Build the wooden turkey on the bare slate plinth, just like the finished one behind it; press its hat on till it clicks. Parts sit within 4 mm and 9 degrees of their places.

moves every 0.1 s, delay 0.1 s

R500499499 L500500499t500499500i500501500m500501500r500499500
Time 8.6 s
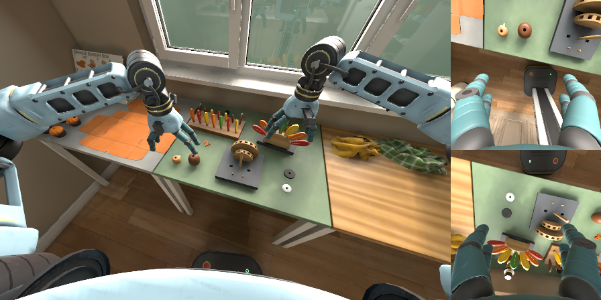C551 R548590332500600500400500510112t519434631i519566631m481566631r481434631e600545276 L457593323500600500600500490112t519566631i519434631m481434631r481566631e391548286

R503500496 L500503502502500500500t500488500i500512500m500512500r500488500
R507501492 L500509506505500500500
R515502483 L501521515510500499500t500489500i500511500m500511500r500489500
R525503473 L502536526517500498500t500491500i500510500m500510500r500490500
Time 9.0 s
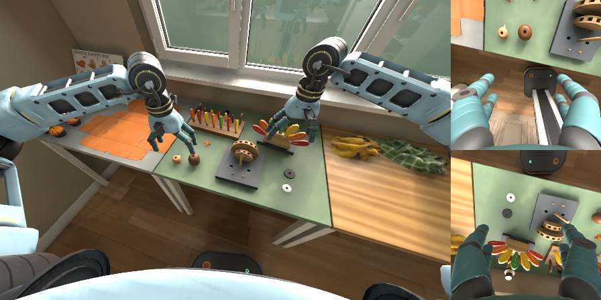C551 R549590331500600500400500510112t519434631i519566631m481566631r481434631e601545276 L457595324500600502600500490095t519555631i519444631m481444631r481556631e391548286

R535505462 L502550536524500498500t500490501i500515502m500515502r500485502
R542506455 L502561544529500497500t500496500i500504500m500504500r500496500
R543506454 L502566548532500497500t500492500i500511500m500511500r500488500
R539506458 L502569548532501497500t500479498i500531495m500531495r500469495
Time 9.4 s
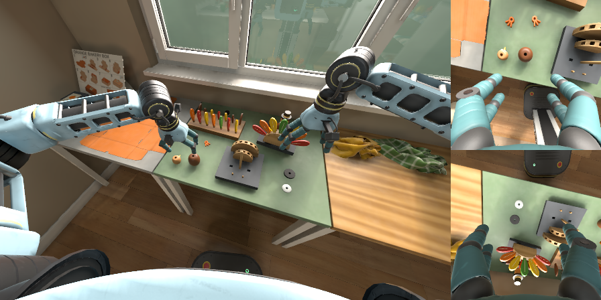C551 R559592321500600501400500510112t519434631i519566631m481566631r481434631e610547266 L458610336502597525600500491075t519546632i519455632m481455632r481545632e390553285

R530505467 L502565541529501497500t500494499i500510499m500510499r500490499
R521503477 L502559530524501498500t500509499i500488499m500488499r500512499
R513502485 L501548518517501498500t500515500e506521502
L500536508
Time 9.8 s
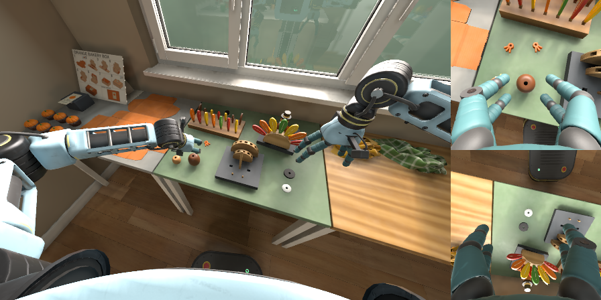C551 R569593311500600501400500510112t519434631i519566631m481566631r481434631e618549254 L459629349504586551600501491064t519542631i519462632m481462632r481538631e390563285

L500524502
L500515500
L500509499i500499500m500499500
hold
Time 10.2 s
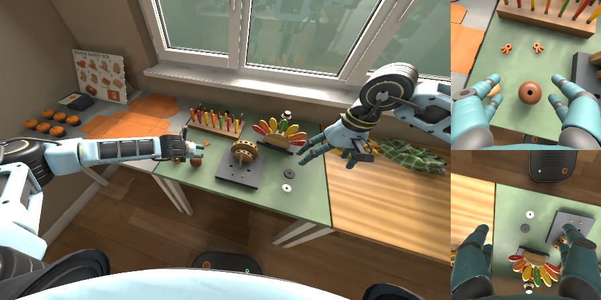C551 R570594309500600500400500510112t519434631i519566631m481566631r481434631e619550251 L459637351505582556600500490079t519547631i519453631m481453631r481547631e392567286

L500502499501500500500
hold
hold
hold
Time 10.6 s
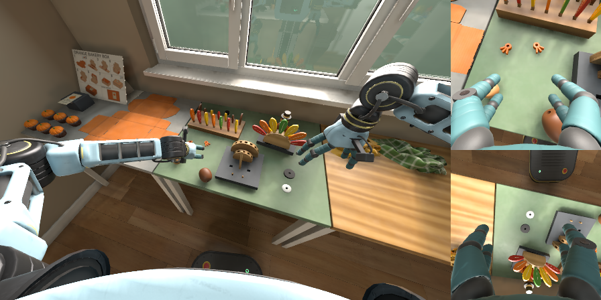C551 R570594309500600500400500510112t519434631i519566631m481566631r481434631e619549251 L459638351505582557600500490079t519547631i519452631m481452631r481547631e392567286

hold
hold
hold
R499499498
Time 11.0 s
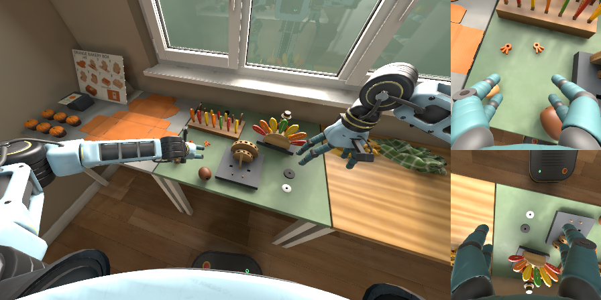C551 R570594310500600500400500510112t519434631i519566631m481566631r481434631e619549251 L459638351505582557600500490079t519547631i519452631m481452631r481547631e392567286

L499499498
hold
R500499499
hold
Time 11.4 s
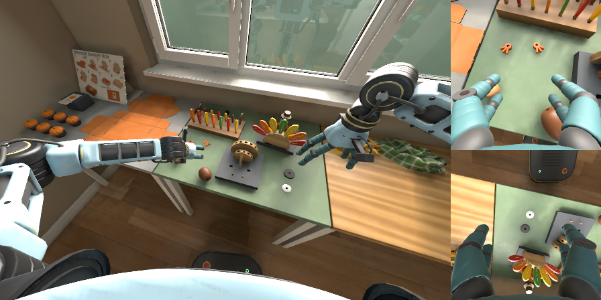C551 R570594309500600500400500510112t519434631i519566631m481566631r481434631e619549251 L459638351505582557600500490079t519547631i519452631m481452631r481547631e392567286

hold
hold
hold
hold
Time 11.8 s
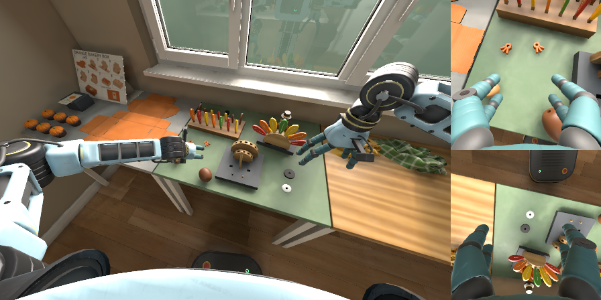C551 R570594309500600500400500510112t519434631i519566631m481566631r481434631e619549251 L459638351505582557600500490079t519547631i519452631m481452631r481547631e392567286

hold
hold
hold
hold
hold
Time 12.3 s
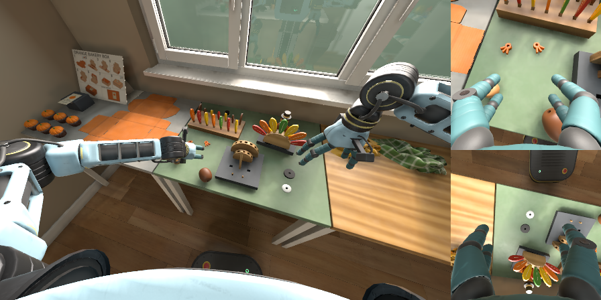C551 R570594309500600500400500510112t519434631i519566631m481566631r481434631e619549251 L459638351505582557600500490079t519547631i519452631m481452631r481547631e392567286

hold
L502499498496498500500t500497500i500503500m500503500r500497500
L504499495491496500500t500492500i500511500m500511500r500489500
L508498492482493499500t500498500i500503500m500503500r500498500
L511497487472489499500
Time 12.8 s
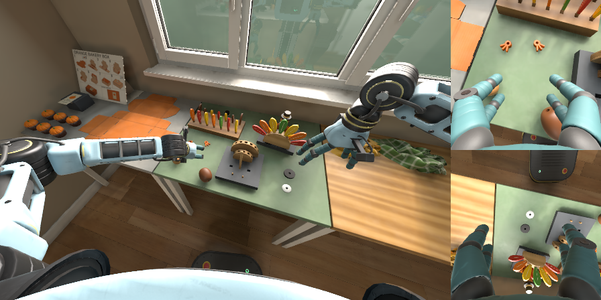C551 R570593309500600500400500510112t519434631i519566631m481566631r481434631e619549251 L459638350504585553600500492069t519543631i519458631m481458631r481542631e393567286

L515496483463486497500t500502500i500497500m500497500
L518496480457484495500
L521495478453483492500
L522496477452482489500
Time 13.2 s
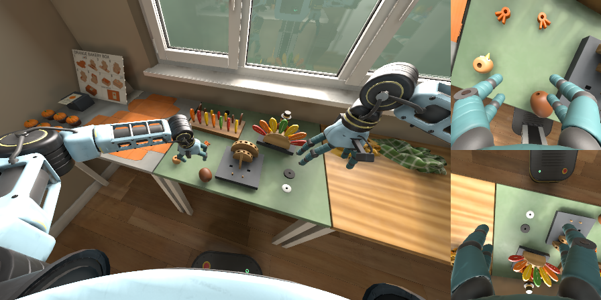C551 R570594309500600500400500510112t519434631i519566631m481566631r481434631e619549251 L464638344502599513599497511072t519544631i519456631m481456631r481544631e402566294

L521497477453482486500
L519498477456483484500
L516500479461485484500
L513502483468487485500
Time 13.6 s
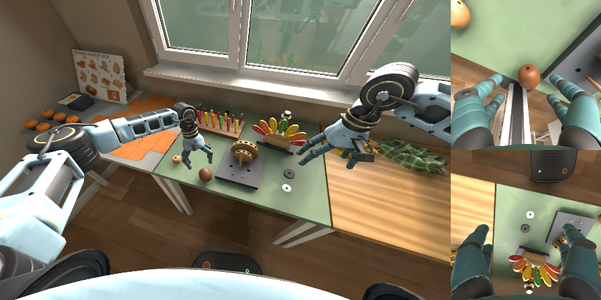C551 R570594309500600500400500510112t519434631i519566631m481566631r481434631e619549251 L470637337515595472595493529072t519544631i519456631m481456631r481544631e409569297

L510503487477490489500
L507505491484493492500
L504505494
L501505496
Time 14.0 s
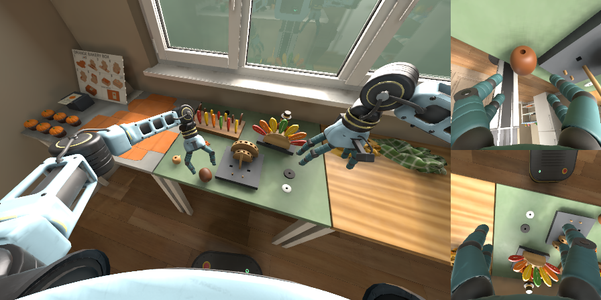C551 R570593309500600500400500510112t519434631i519566631m481566631r481434631e619549251 L473638332530582451591491541073t519544631i519456631m481456631r481544631e414574298

L500505498
hold
L499502499
hold
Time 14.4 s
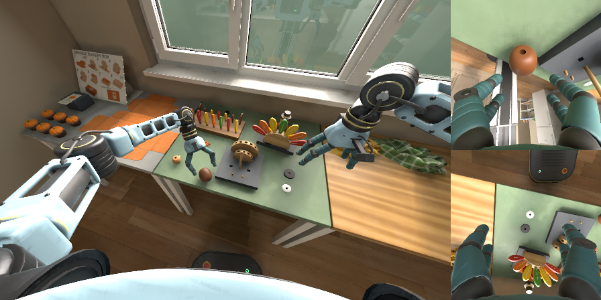C551 R570594309500600500400500510112t519434631i519566631m481566631r481434631e619549251 L474640332531580449590491542073t519544631i519456631m481456631r481544631e415576298

hold
hold
L499511499500499500500t500495500i500505500m500505500r500495500
L499523499
L499534499t500495500i500505500m500505500r500495500
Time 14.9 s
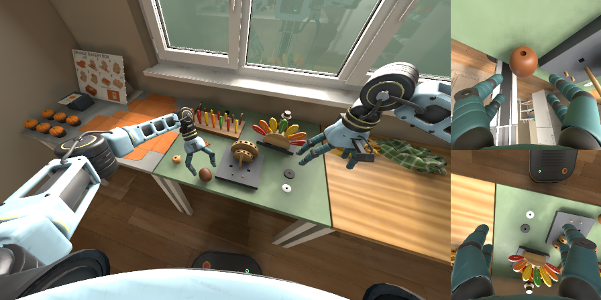C551 R570594309500600500400500510112t519434631i519566631m481566631r481434631e619549251 L473641332532580449590491542068t519542631i519458631m481458631r481543631e415576298

L499537498t500495500i500505500m500505500r500495500
L499532498t500495500i500505500m500505500r500495500
L499524498t500495500i500505500m500505500r500495500
L499514499t500495500i500505500m500505500r500495500
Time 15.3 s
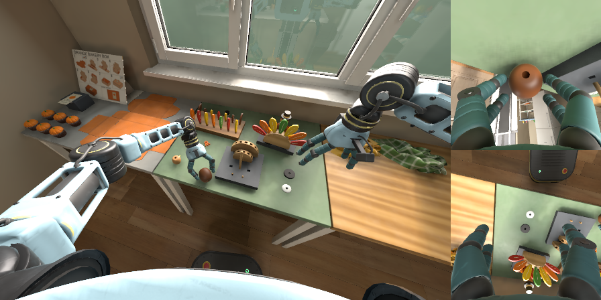C551 R570594309500600500400500510112t519434631i519566631m481566631r481434631e619549251 L473653332532580449590491543055t519535631i519464631m481464631r481536631e420581297

Lt500495500i500505500m500505500r500495500
Lt500495500i500505500m500505500r500495500
Lt500495500i500505500m500505500r500495500
Lt500495500i500505500m500505500r500495500
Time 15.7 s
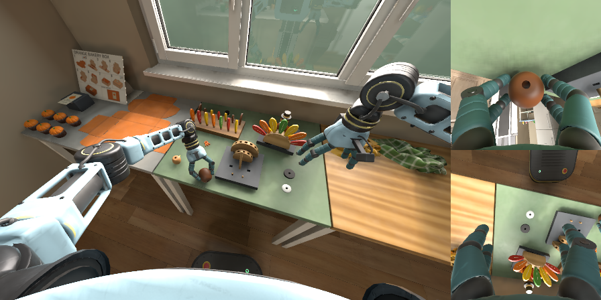C551 R570594309500600500400500510112t519434631i519566631m481566631r481434631e619549251 L473655332532580449590491543045t519530631i519469631m481469631r481532631e421582297

Lt500499500i500501500m500501500r500499500
Lt500495499i500509498m500509498r500492499
L500500499t500490497i500517496m500517496r500484496
Lt500487496i500521494m500522494r500479494
hold
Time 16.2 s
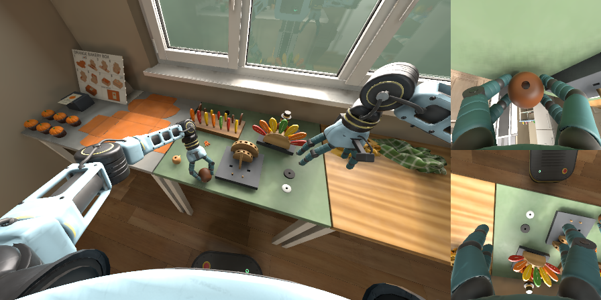C551 R570594309500600500400500510112t519434631i519566631m481566631r481434631e619549251 L473655332532580450590491543040t519527631i519471631m481471631r481529631e421582297

hold
L499492499
L500483499502501501500
L503470499506502503500
L509460499513504506500
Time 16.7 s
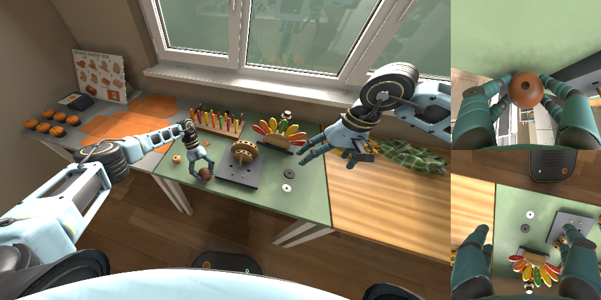C551 R570594309500600500400500510112t519434631i519566631m481566631r481434631e619549251 L473653332531581450590491543040t519527630i519471631m481471631r481529631e420582297

L521453501523508511500
L534449502533511515500
L545448503541513517500
L552449504546514516500
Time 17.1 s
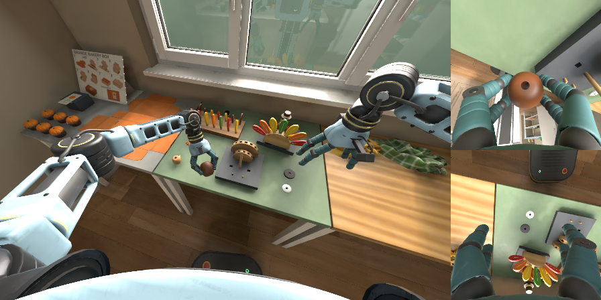C551 R570593309500600500400500510112t519434631i519566631m481566631r481434631e619549251 L478641333520592465593493535040t519527630i519471631m481471631r481529631e415573298

L555450504549515514500
L555452504550516512500e537461514
L555453504550516510500
L552456504549515507500
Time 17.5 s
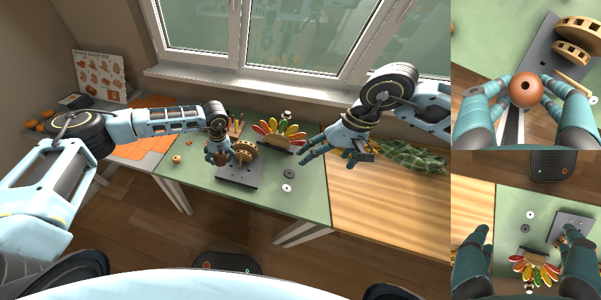C551 R570594309500600500400500510112t519434631i519566631m481566631r481434631e618549251 L494626336502599513599496517040t519527630i519471631m481471631r481529631e421561303

L547463504544513505500
L539471503538511503500
L528483502528509501500
L518492501519506500500
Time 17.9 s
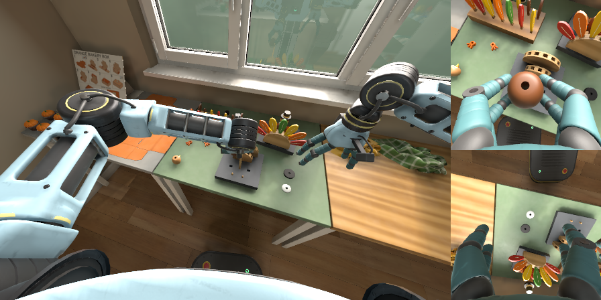C551 R570594309500600500400500510112t519434631i519566631m481566631r481434631e618549251 L509614338500582558600499501040t519527630i519471631m481471631r481529631e434552305

L509500500
L503504500505502500500
hold
L499503499
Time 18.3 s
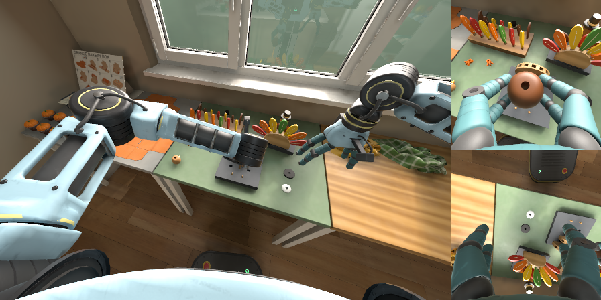C551 R570594309500600500400500510112t519434631i519566631m481566631r481434631e618549251 L514612339503571570600500495040t519527630i519471631m481471631r481529631e438552305

hold
L499501499
hold
hold
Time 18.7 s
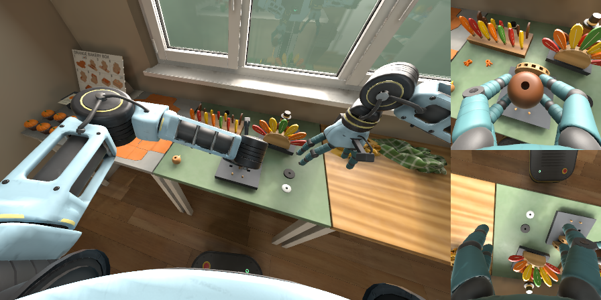C551 R570594309500600500400500510112t519434631i519566631m481566631r481434631e618549251 L514613339504571571600500495040t519527630i519471631m481471631r481529631e438552305

hold
L499501499499499501500
L500503499
L500505499
L500506499499500501500
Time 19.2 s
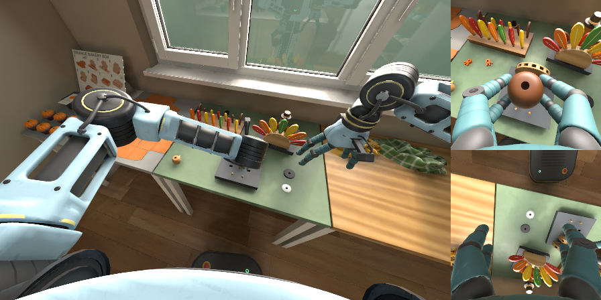C551 R570594309500600500400500510112t519434631i519566631m481566631r481434631e618549251 L514614339503571570600501496040t519527630i519471631m481471631r481529631e439553305

L499507499
L499509500
L499513499
L499518499
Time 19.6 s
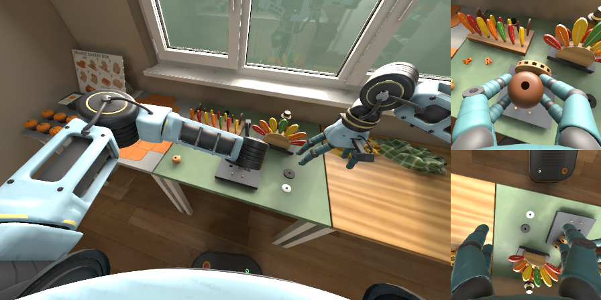C551 R570594309500600500400500510112t519434631i519566631m481566631r481434631e618549251 L514616339502572569600502495040t519527630i519471631m481471631r481529631e440554305

L499525499
L499532499
L499540499
L499547498
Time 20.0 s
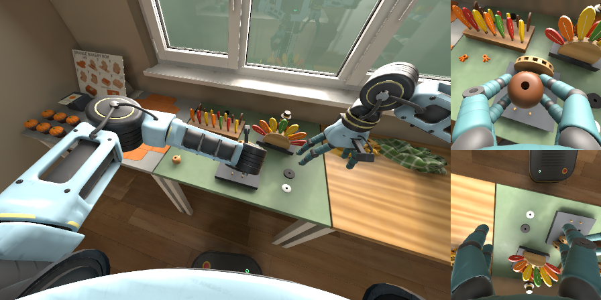C551 R570594309500600500400500510112t519434631i519566631m481566631r481434631e618549251 L514623339502572569600502495040t519527630i519471631m481471631r481529631e441557305

L499551499
L499551498
L499543499
L499532499
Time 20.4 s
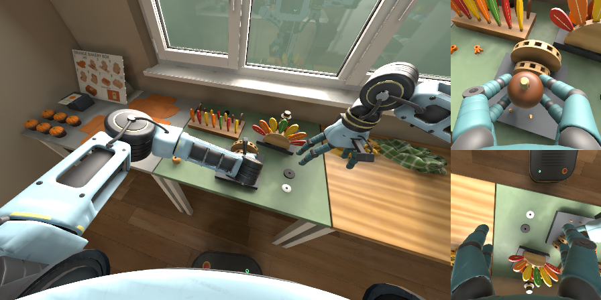C551 R570594309500600500400500510112t519434631i519566631m481566631r481434631e618549251 L514640339502572569600502496040t519527630i519471631m481471631r481529631e445568304

L499520498
L499513498
L498507499
hold
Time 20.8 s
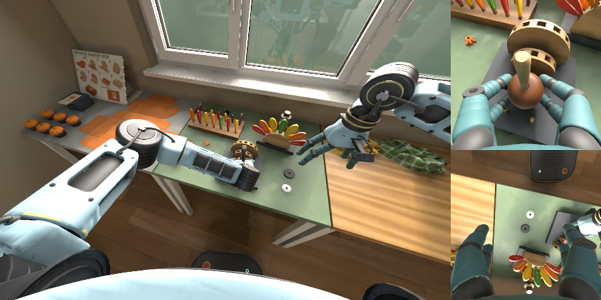C551 R570594309500600500400500510112t519434631i519566631m481566631r481434631e618549251 L514646339502572570600502495040t519527630i519471631m481471631r481529631e446570303

hold
L499500499t500492499i500516496m500516496r500485497
Lt500497500i500505499m500505499r500495499
L499499500t500501500i500499500m500499500r500501500
L499498500t500503500i500497500m500497500r500503500
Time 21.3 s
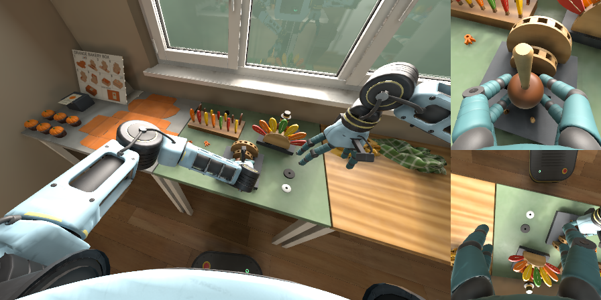C551 R570594309500600500400500510112t519434631i519566631m481566631r481434631e618549252 L514647339502572570600502495041t519528631i519471631m481471631r481529631e445571303

L499494500t500505500i500495500m500495500r500505500
L499487499t500512500i500489500m500489500r500511500
L499472499t500510500i500491500m500492500r500508500
L499458499t500506500i500495500
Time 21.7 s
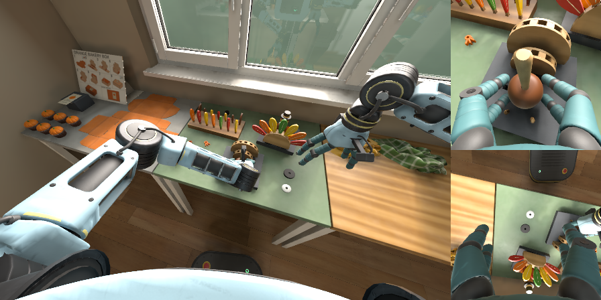C551 R570594309500600500400500510112t519434631i519566631m481566631r481434631e618549251 L514646339502572569600502495053t519534631i519465631m481465631r481535631e445570303

L499444499
L500438499e491464505
L499440499
L499448499
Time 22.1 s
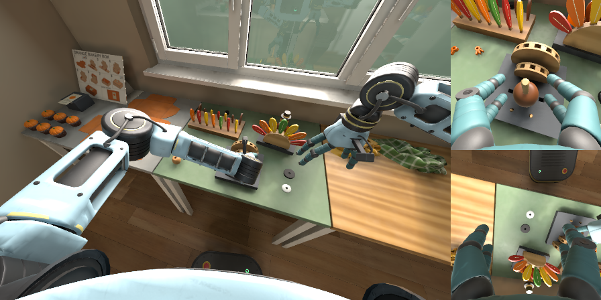C551 R570593309500600500400500510112t519434631i519566631m481566631r481434631e618549251 L514631339502572569600501495064t519540631i519460631m481460631r481540631e442562305

L499461499
L499473499
L499484499
hold
